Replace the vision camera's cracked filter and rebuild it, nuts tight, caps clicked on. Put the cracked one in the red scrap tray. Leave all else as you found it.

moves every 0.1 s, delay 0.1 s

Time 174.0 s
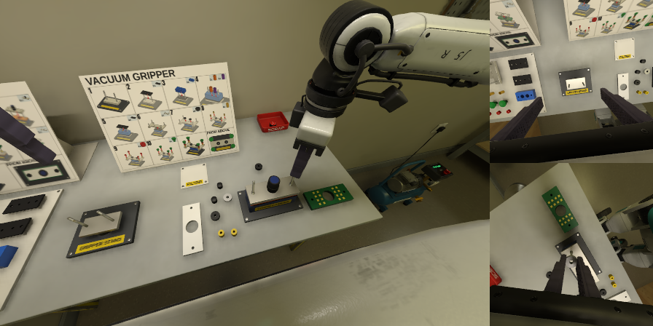C551 R533583306500600500457500410023e608523297 L401555286500600500597500525128e372513222 E486551

R500509500
R500515500
R500519500
R500523500
R500524500
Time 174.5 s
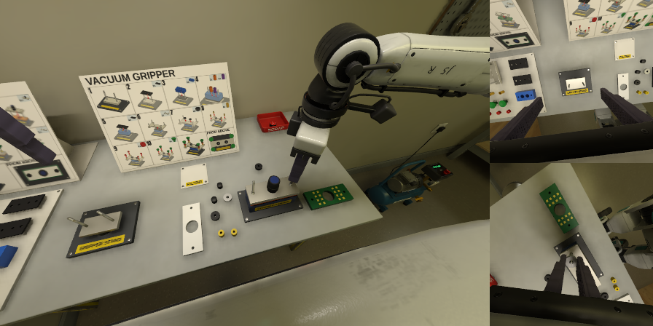C551 R533588306500600500457500410023e608525298 L401555286500600500597500525128e372513222 E486551

R500519500
R500513500
R500506500
hold
hold
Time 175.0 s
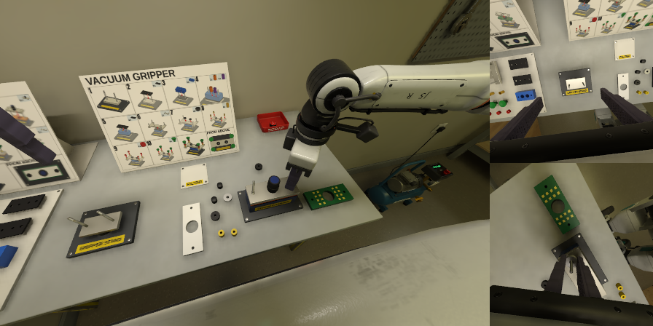C551 R533598306500600501457501410023e608529298 L401555286500600500597500525128e372513222 E486551

R501501500499523500500e501496499
R501501500499547500500
R501501500499555500500
R501501499500555500500
R501501499500555500500e499498500
